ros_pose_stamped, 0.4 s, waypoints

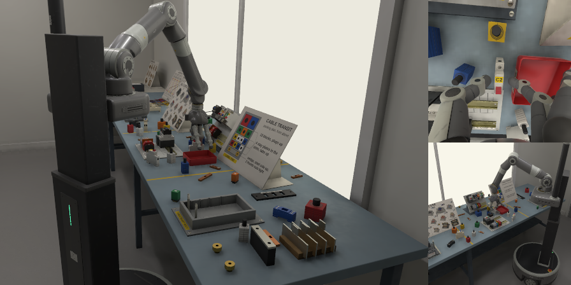R 588 49 66, 0 0 -100, -48 -88 0, 35, tips 0 -30 176, 30 125 157, 0 29 178, -30 122 159. Base. Camera -770 -1126 608, 75 59 -29, 62 -78 3
pose: {position: {x: 0.5882, y: 0.0493, z: 0.0659}, orientation: {x: 0.969, y: -0.249, z: 0.000, w: 0.002}}
gripper: {position: 0.0355}
thumb: {thumb_x: 0.0000, thumb_y: -0.0303, thumb_z: 0.1758}
index: {index_x: 0.0303, index_y: 0.1248, index_z: 0.1569}
middle: {middle_x: 0.0000, middle_y: 0.0285, middle_z: 0.1780}
ring: {ring_x: -0.0303, ring_y: 0.1225, ring_z: 0.1590}
base: {forward: 0.0000, left: 0.0000, turn_left: 0.000}

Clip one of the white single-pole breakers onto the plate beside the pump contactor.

pose: {position: {x: 0.5879, y: 0.0492, z: 0.0658}, orientation: {x: 0.969, y: -0.248, z: 0.001, w: 0.001}}
gripper: {position: 0.0250}
thumb: {thumb_x: 0.0000, thumb_y: -0.0223, thumb_z: 0.1758}
index: {index_x: 0.0303, index_y: 0.1255, index_z: 0.1568}
middle: {middle_x: 0.0000, middle_y: 0.0205, middle_z: 0.1780}
ring: {ring_x: -0.0303, ring_y: 0.1245, ring_z: 0.1570}
base: {forward: 0.0001, left: 0.0000, turn_left: 0.000}
